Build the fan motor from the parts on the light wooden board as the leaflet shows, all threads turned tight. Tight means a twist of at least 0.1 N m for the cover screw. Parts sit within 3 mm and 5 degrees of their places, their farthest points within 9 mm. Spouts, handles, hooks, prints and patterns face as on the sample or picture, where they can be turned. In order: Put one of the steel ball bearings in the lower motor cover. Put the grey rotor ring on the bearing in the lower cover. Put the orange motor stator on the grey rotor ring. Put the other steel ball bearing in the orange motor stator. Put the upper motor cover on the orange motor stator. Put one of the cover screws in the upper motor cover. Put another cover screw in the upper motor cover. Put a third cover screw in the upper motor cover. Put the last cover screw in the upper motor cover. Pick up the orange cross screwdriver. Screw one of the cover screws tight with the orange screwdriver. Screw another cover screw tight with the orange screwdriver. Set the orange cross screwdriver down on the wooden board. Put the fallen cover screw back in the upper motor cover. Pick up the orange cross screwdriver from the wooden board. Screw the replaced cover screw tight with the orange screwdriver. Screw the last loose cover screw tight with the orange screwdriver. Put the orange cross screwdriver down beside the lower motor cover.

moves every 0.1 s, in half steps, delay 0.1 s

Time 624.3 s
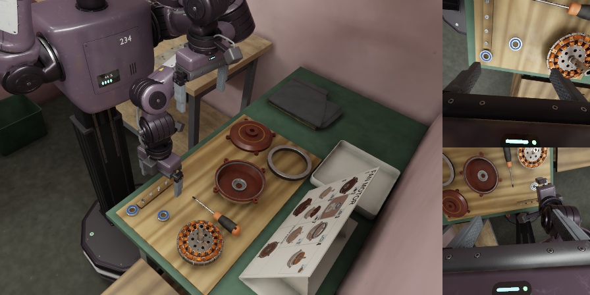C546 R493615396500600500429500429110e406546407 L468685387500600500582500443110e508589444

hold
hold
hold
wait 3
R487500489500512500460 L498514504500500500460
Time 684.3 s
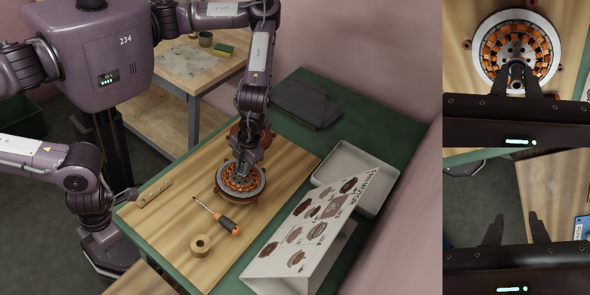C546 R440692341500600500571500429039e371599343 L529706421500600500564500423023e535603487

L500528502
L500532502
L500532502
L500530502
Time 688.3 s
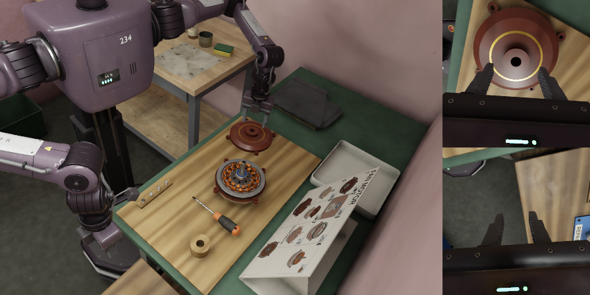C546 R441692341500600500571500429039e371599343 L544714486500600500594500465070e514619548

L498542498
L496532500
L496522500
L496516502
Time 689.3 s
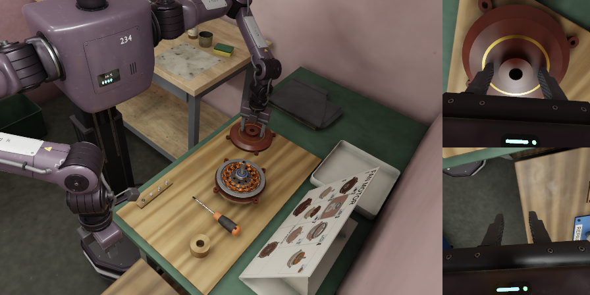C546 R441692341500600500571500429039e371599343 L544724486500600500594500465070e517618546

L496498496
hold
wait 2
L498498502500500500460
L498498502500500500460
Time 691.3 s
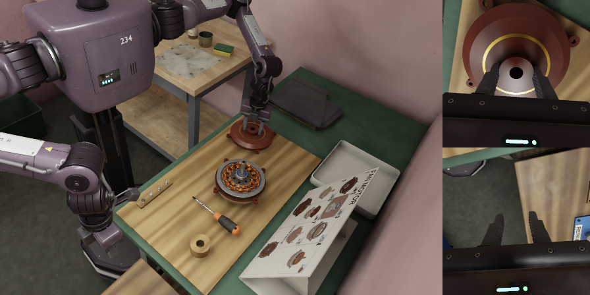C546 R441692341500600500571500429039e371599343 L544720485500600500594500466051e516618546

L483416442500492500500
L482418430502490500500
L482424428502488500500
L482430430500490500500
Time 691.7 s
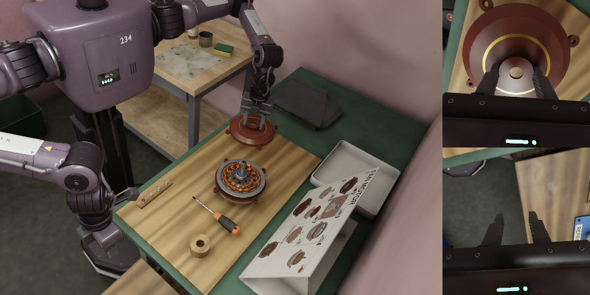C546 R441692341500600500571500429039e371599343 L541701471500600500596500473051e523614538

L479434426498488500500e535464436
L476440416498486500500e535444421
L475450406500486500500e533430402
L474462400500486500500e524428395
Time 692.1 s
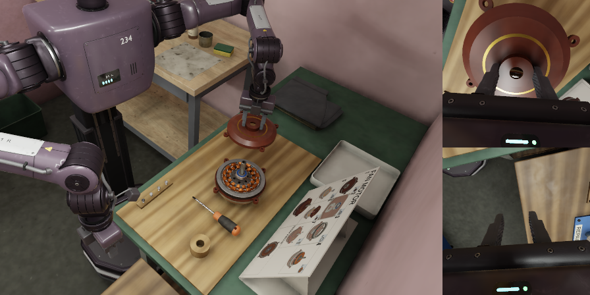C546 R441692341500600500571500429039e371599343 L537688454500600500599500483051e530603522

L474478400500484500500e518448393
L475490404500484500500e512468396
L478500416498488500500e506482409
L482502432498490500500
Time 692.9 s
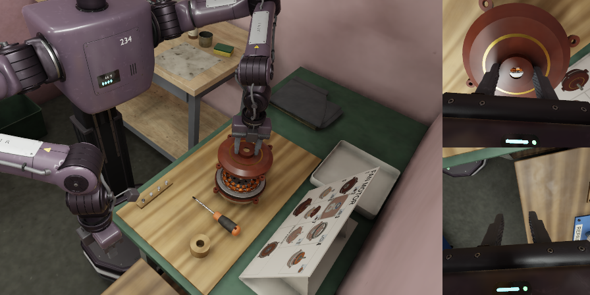C546 R441692341500600500571500429039e370600343 L529685421500600500600500500051e533595492

L498496502
hold
L498496502
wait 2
L500496504
hold
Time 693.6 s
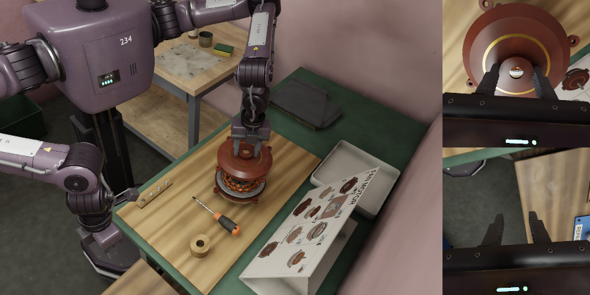C546 R441692341500600500571500429039e371600343 L529685420500600500600500501051e533595491

hold
hold
L498510502
L496526502
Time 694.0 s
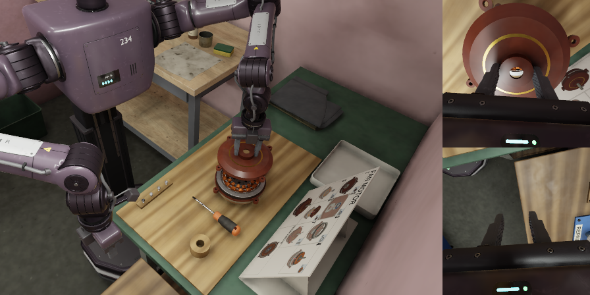C546 R441692341500600500571500429039e371600343 L529686420500600500600500501051e533595491

L496538502500502500500
L498540502
L498532502
L498522502
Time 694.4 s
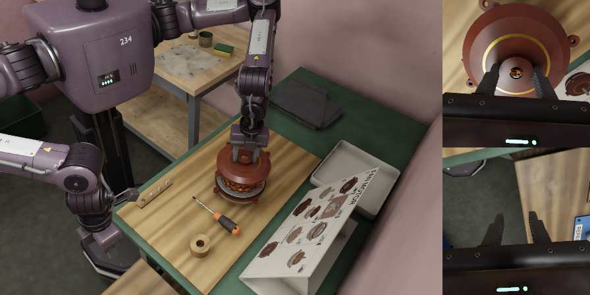C546 R441692341500600500571500429039e371600343 L529695421500600500600500500051e534599490

L498516502
L498512502
hold
L498498502
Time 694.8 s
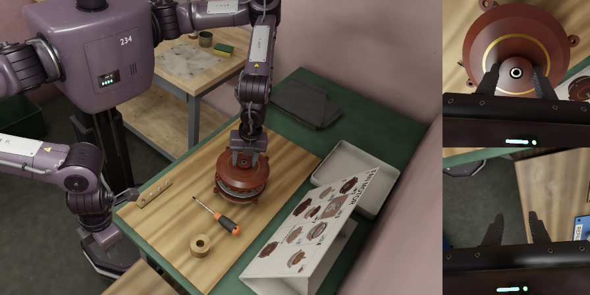C546 R441692341500600500571500429039e371600343 L529699421500600500600500500051e534601489

hold
hold
L498512502e499500488
L498528502
L498534502
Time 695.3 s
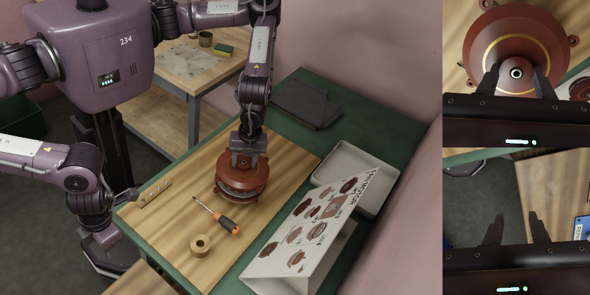C546 R441692341500600500571500429039e371600343 L529701421500600500600500500051e535602488

L498530502
L498524504
L498516502
L498506502
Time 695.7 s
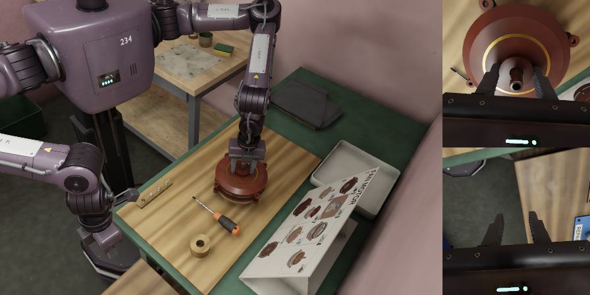C546 R441692341500600500571500429039e371600343 L529707421500600500600500500051e535604487

L498498502
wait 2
L498500502
L498506502
L498512502
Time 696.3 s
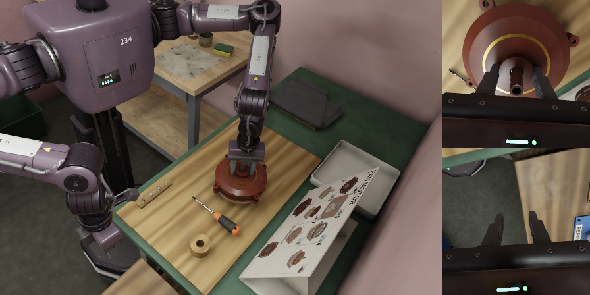C546 R441692341500600500571500429039e371600343 L529709421500600500600500500051e535605486

L498518502
L498520504
L498522504
L498526504
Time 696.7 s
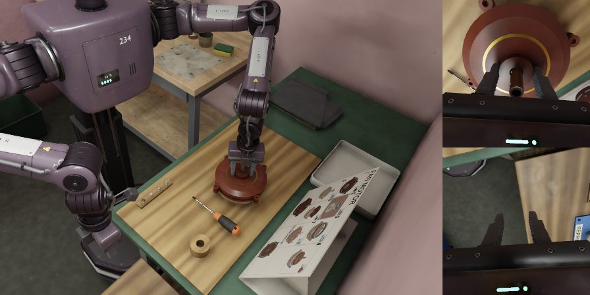C546 R440692341500600500571500429039e371600343 L529710420501600500600499500051e535606486

L498530504
L498528504
L498526504
L498528504
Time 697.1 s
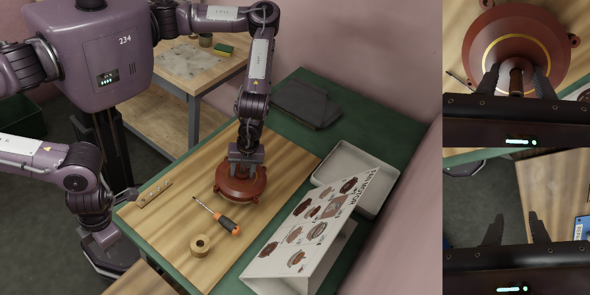C546 R440692341500600500571500429039e371600343 L529712420500600500600500500051e535607485

L498532504
hold
hold
L498518504500500500513
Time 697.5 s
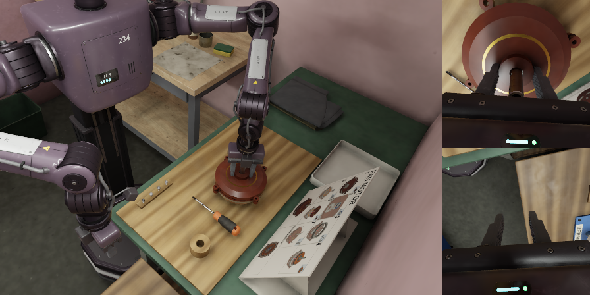C546 R440692341500600500571500429039e371600343 L529712420500600500600500500051e535607485

L498504504
L498500504
hold
hold
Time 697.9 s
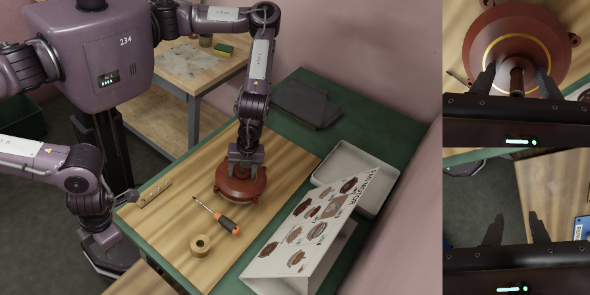C546 R441692340500600500570500429039e371600343 L529712420500600500600500500064e535607486

hold
hold
hold
L498478502500500500461
L496454502
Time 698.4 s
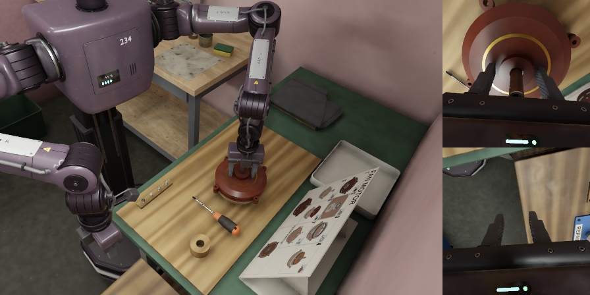C546 R441692341500600500571500429039e371600343 L529712420500600500600500500064e535607486

L494426501498502500500
L486410502500506500500e493456513
L458414503500518500500e490454501
L430430500500532500500
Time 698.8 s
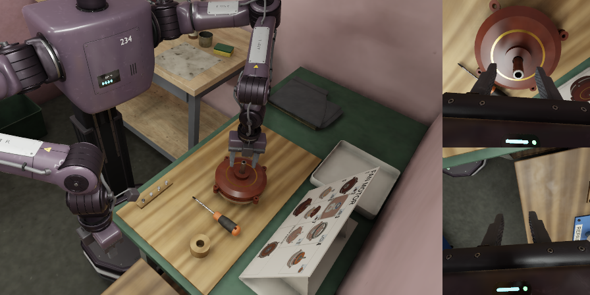C546 R441692341500600500571500429039e371599343 L527694421500600499600500497046e534597490

L409466498502542500500
L397502498502548500500
L397530498500548500500
L401544497500546500500e491510437
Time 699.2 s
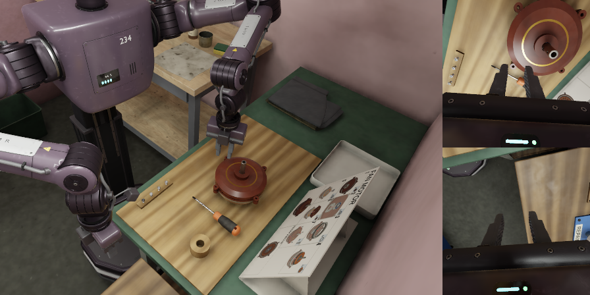C546 R441692341500600500571500429039e371599343 L506689420500600500593499464025e532595483

L403550499500546502500e486516429
L405554501500544502500e481522424
L407556499500544500500
L409554498500542500500
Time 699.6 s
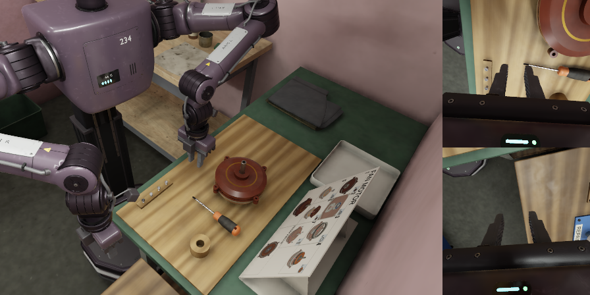C546 R441692341500600500571500429039e371599343 L485701419500600500575500434025e528600465

L417548500498538500500
L432540500498532500500
L450530502500524500500
L468520504500516500500
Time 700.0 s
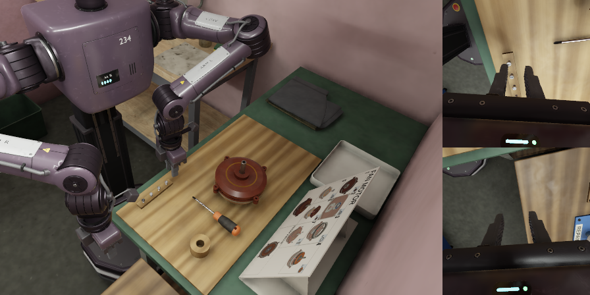C546 R440692340500600500571500429039e371599343 L469711418500600500556500417025e523605453

L484510504
L496502502
hold
hold
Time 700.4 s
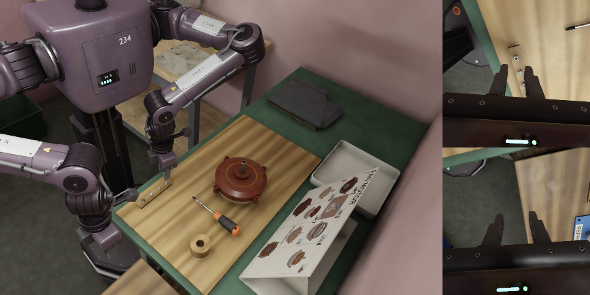C546 R441692341500600500571500429039e371599343 L465714418500600500550500414025e520607449

hold
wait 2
L502500504
hold
hold
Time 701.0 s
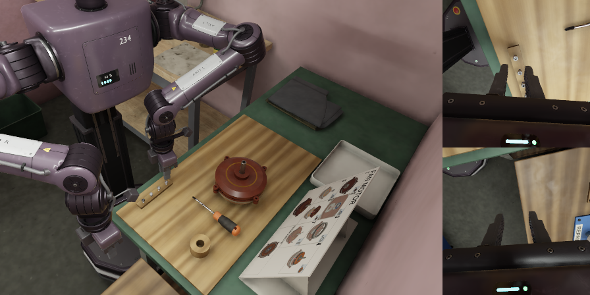C546 R440692340500600500571500429039e371599343 L465714418500600500550500414025e520607450

hold
L498514504
L498532504
L498542502e497524492
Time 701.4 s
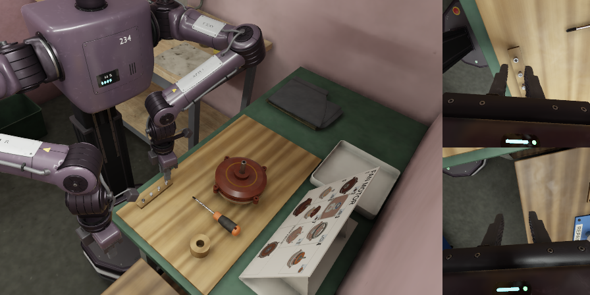C546 R440692341500600500571500429039e371599343 L465717418501600500550500414025e520610449

L498544502e493522489
L498534502
L498522504
L500512504
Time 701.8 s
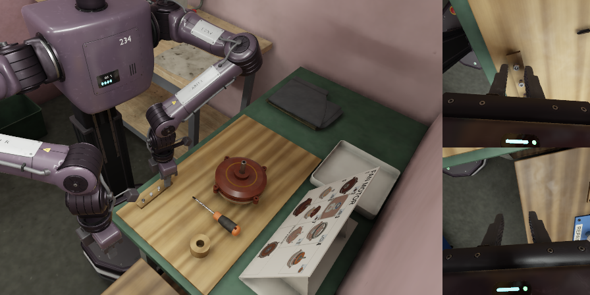C546 R441692340500600500571500429039e371600343 L465724418500600500550500414025e519613447

hold
hold
hold
L500498502500502500475
hold
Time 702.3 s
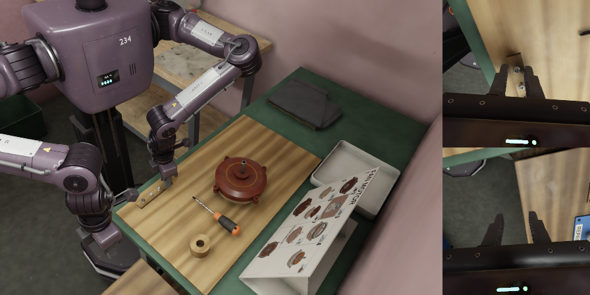C546 R441692341500600500571500429039e371600343 L465726418500600500550500414025e519615447

hold
hold
hold
hold
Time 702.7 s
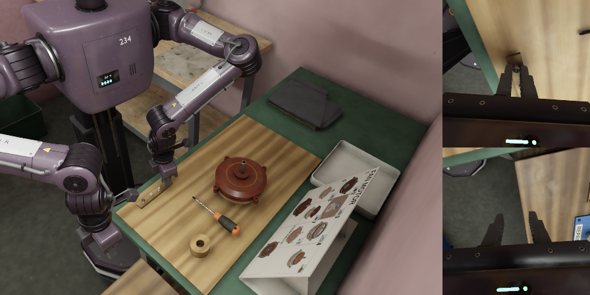C546 R440692340500600500571500429039e371600343 L465725418500600500550500413009e519614447

hold
hold
L500478502
L506458501
L536454496
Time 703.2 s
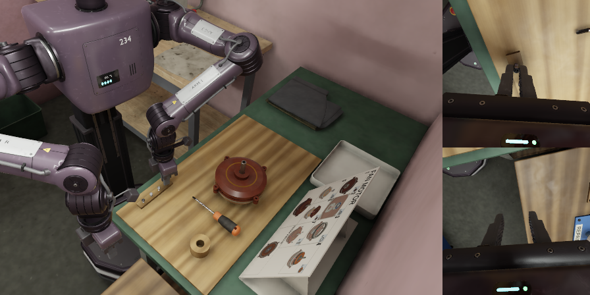C546 R440692340500600500571500429039e371600343 L466721418501600500550500413009e520612448

L565456488
L586462482
L598470479e528466553
L600474480e522470548
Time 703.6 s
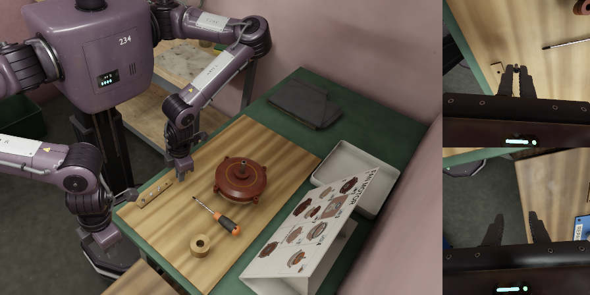C546 R441692341500600500571500429039e371599343 L484713414500600500550500413009e526604460

L596476481e517478542
L585478482e512482533
L573480486500498500500e507486521
L553484490
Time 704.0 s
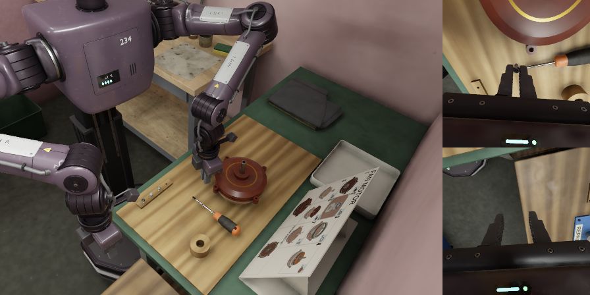C546 R441692341500600500571500429039e371599343 L503708410500600500550500413009e529599468

L536490494
L518496498
hold
hold
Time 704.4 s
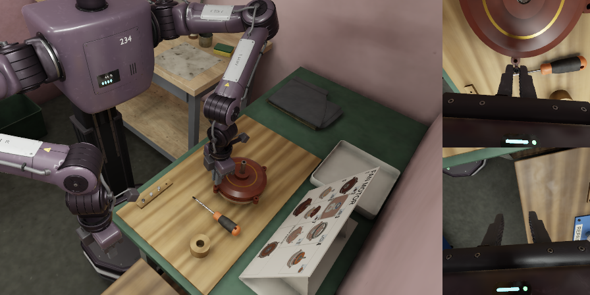C546 R441692341500600500571500429039e371599343 L508707408500600500550500414009e529599469

hold
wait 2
L500504504
L498508504
L498510504
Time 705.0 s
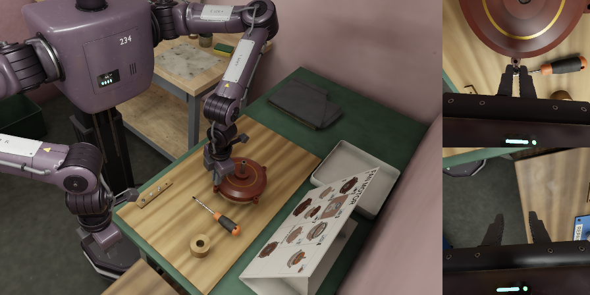C546 R441692341500600500571500429039e371599343 L508708409500600500550500414009e529599468

L498510504
L498510504
L498510502
L500510502
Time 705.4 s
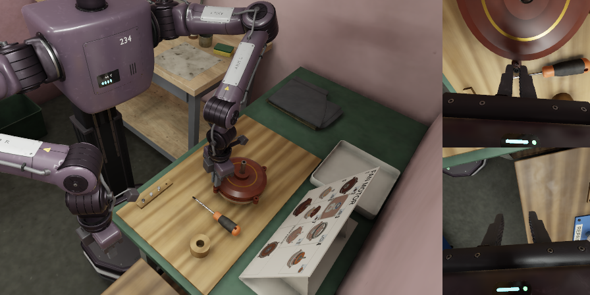C546 R441692341500600500571500429039e371599343 L508710409500600500550500414009e529601468

L500510502
L498510502
L498510502
L500508502
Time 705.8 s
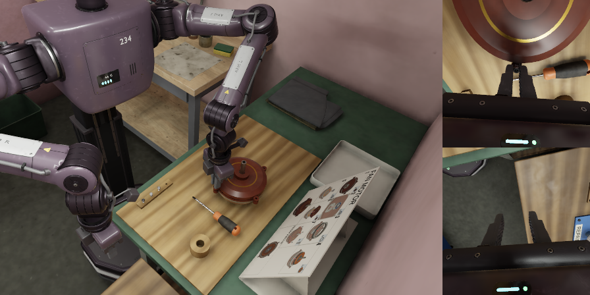C546 R441692341500600500571500429039e371599343 L508713409500600500550500414009e530602467

L500508502
L500508504
hold
L498500504
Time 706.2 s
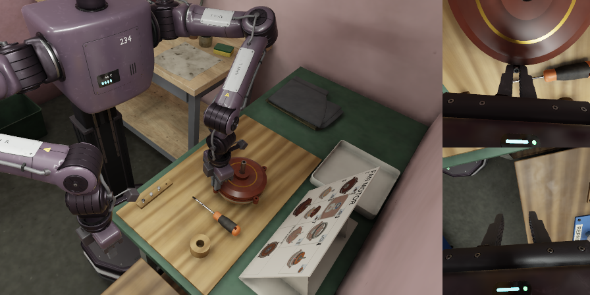C546 R441692340500600500571500429039e371599343 L508715409500600500550500414009e530603467

L500498502
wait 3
L500498504
hold
L500498504500500500514
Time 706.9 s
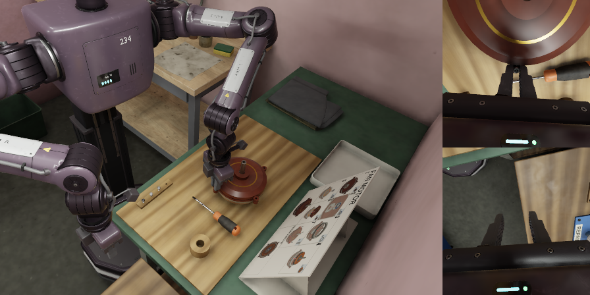C546 R441692340500600500571500429039e371599343 L508715409500600500550500414009e530603467

hold
hold
L498500504
L498500502
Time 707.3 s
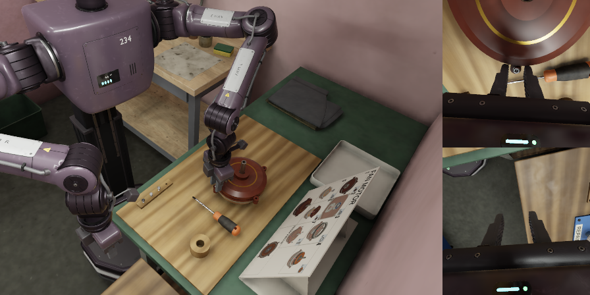C546 R441692341500600500571500429039e371599343 L508715409500600500550500414023e530603467

hold
hold
L496480502500500500504
L486466504
L455474507
